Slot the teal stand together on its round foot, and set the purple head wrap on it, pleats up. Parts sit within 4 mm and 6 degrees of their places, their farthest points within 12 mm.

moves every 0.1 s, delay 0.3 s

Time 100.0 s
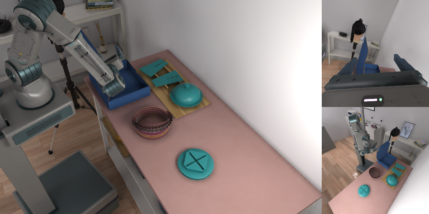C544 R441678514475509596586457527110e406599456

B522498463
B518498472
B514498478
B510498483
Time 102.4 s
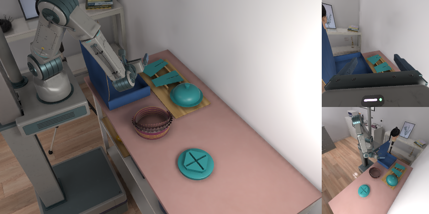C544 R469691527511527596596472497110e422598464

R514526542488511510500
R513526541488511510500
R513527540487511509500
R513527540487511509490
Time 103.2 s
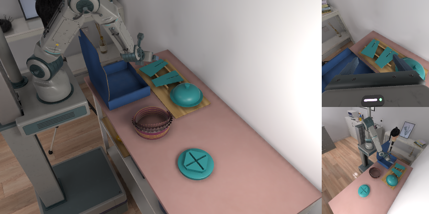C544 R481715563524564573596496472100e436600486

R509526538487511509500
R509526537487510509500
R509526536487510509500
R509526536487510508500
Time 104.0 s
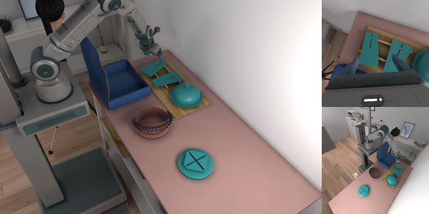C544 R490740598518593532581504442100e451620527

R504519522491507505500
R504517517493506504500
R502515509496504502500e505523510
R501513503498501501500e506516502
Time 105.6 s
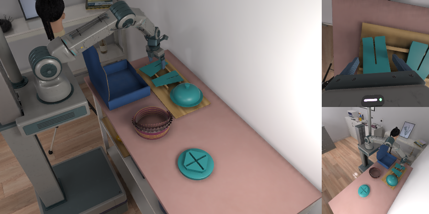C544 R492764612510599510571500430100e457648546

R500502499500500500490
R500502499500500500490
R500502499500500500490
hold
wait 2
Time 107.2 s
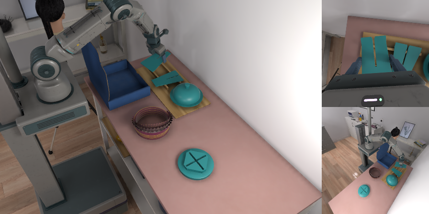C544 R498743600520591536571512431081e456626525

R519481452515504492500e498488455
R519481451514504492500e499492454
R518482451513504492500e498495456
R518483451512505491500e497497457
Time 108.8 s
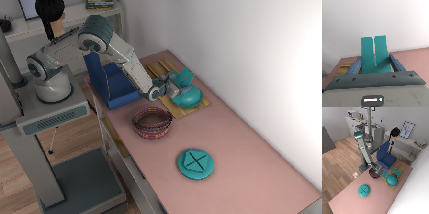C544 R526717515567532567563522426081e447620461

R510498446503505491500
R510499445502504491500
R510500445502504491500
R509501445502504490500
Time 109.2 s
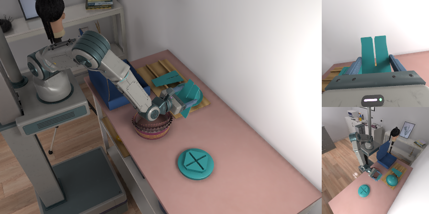C544 R531716490575518563561518423081e444627448

R509502445501504490500
R509503445501504490500
R509506447501504490500
R508510450500504490500
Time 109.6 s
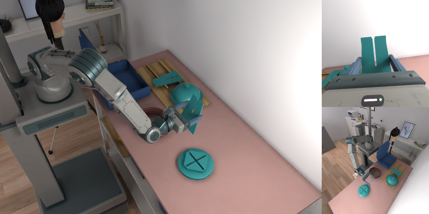C544 R536716463581504559558511419081e441639435

R506516461500504491500
R504522472500503493500
R503525486500502495500
R501525496500501497500
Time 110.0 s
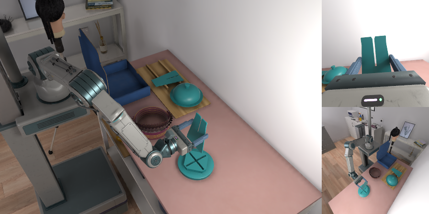C544 R539719443583493555555504417081e440651429

R500520501500501498500
R500514501
R500507500
hold
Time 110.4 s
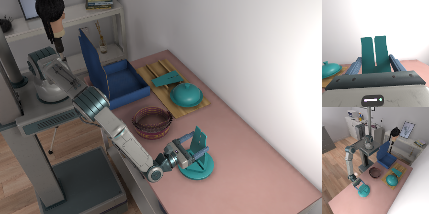C544 R540730438584487553553501415081e441666426

hold
hold
R499505501500500499500
R499510502
R499511503
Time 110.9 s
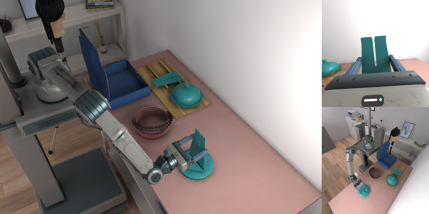C544 R540733438584487552553500415081e442670426

R499510502501500500500
R499510501
R500509500
R500510500
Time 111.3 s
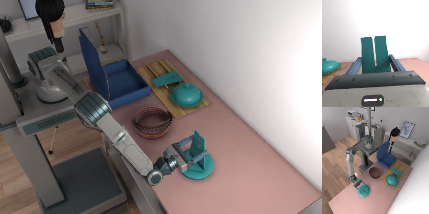C544 R540736439584486553553500415081e442673426

R500511500
R500512500
R500511500
R499510500
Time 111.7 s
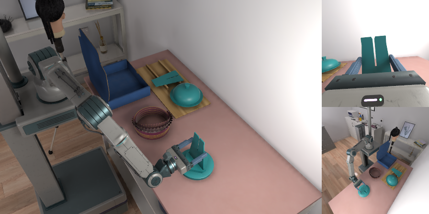C544 R540740439584486552553500415081e442677426

hold
R500505500
R500501500
R500500500
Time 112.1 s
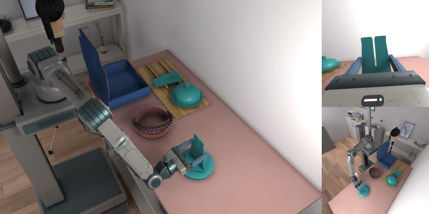C544 R540742439584484552553500415081e442680427

R499500500
hold
hold
R500500500500500500524
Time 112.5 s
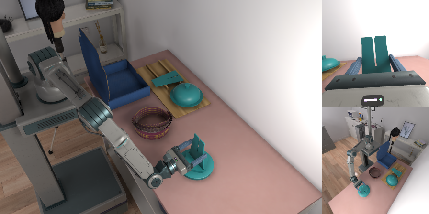C544 R540742439584485552553500415081e442679427

hold
hold
R500499500
R499498500
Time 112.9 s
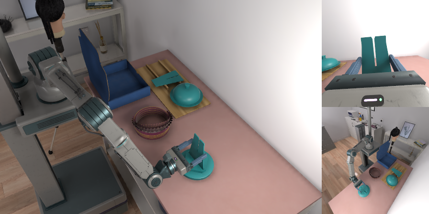C544 R540742439584485552553500415091e442679427

R494494496499499500500
R487488492497498500500
R478479487495497500500
R471471485493496499500
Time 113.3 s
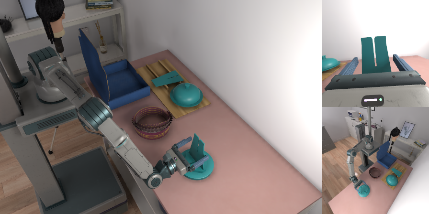C544 R539741439584485552553500415105e442678426

R468468489491494498500
R469470497488492498500
R475476513486490497500
R481484527485489497500
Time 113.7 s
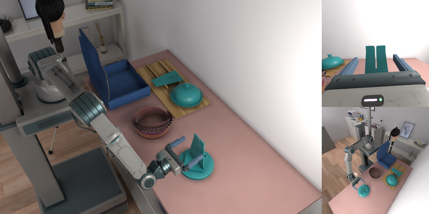C544 R531733434582489556556494417105e437667423

R487490537486489496500
R490492541486488496500
R492495544485488496500
R494497545486488496500
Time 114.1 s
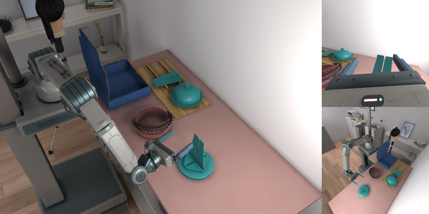C544 R519722438573498568566476429105e434651424

R495498547486488496500
R496499547486488495500
R496499548487487495500
R497500548487487495500
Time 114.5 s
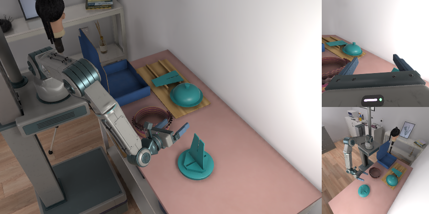C544 R515720457560510579575458448105e437640432

R497501547487488495500
R495502546487488494500
R494502544488487494500
R494503542488487494500
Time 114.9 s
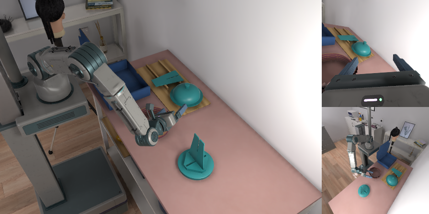C544 R514720478546523586578444473105e442632442

R494503541488488494500
R493503539488488493500
R493504537488487493500
R493505536488487493479
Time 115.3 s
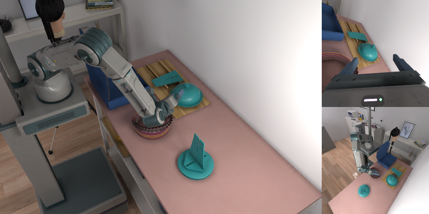C544 R511721497532536588575434499105e446625453

R492505536488488493500
R491505534488488492500
R491505532488488492500
R490506530489488492500
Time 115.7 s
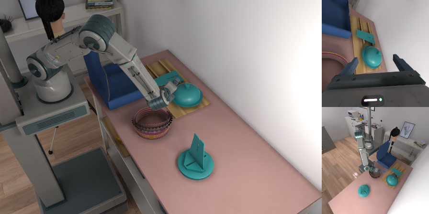C544 R508723514520549585565429526091e448620463

R490507529489488492500
R490507528489488491500
R490507528488488491500
R490507526488488491500
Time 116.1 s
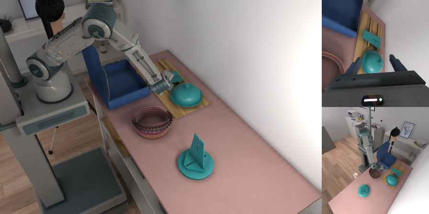C544 R504725528512561578550428549084e449616474

R489508525489489491500
R489508523489489491500
R489509522488489490500
R489509523488489490500
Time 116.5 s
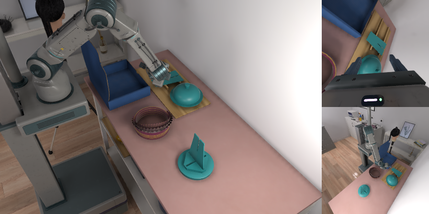C544 R500728540507573568529433569084e449612485

R490508522489489490500
R490509521489490490500
R490510521489490489500
R491510521488490489500
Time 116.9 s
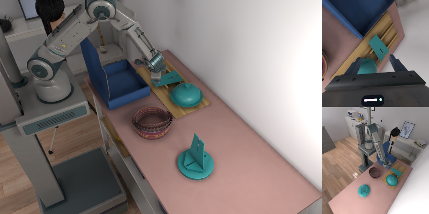C544 R495732550508583556507444583084e448610495

R491510520488490489500
R492510520489491489500
R493512519489491489500
R494514518488491489500
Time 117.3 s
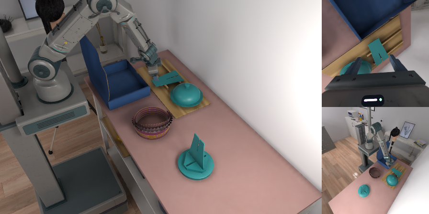C544 R491736559514589542485460590084e447609505

R495516516489492489500
R497518512490493490500
R500522505492494492500
R503525502494496494500
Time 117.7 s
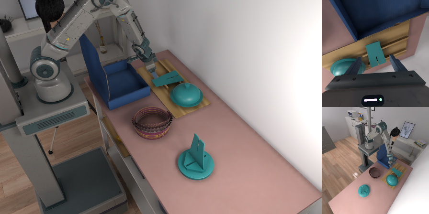C544 R488742567524592529466480592084e444610520

R503522501496497496500
R502516500497498497500
R501508500
hold
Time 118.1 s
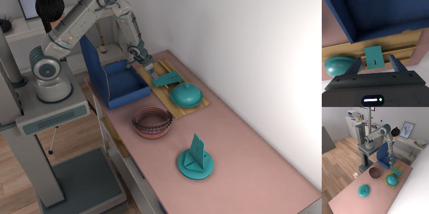C544 R488751571534592521457496590084e446617530

hold
hold
R501507499
R503515498499500499500
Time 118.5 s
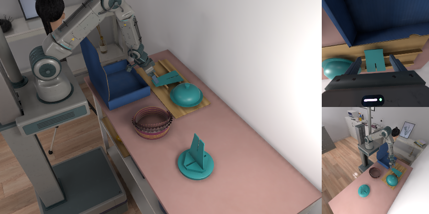C544 R488755571536591519455499589084e449620532

R504519498
R503519500
R502517500
R502515500
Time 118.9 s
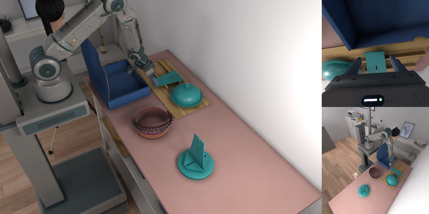C544 R489760570536591518455501589084e451623532

R501508500
R500502500
hold
R500500500500501500460
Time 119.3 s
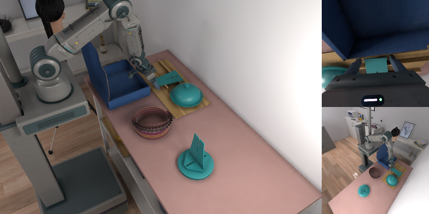C544 R490767570537591518455501589084e455630532

R500501500500501500460e502502497
R500501500500500500460
R500501499500500500490
R500501500500500500490
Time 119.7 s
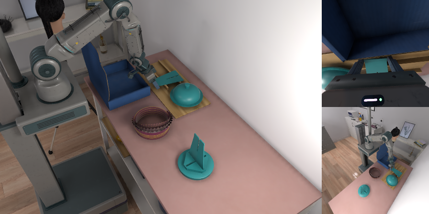C544 R490767571537591518456501590065e456630532

R500501500500500500490
hold
hold
hold
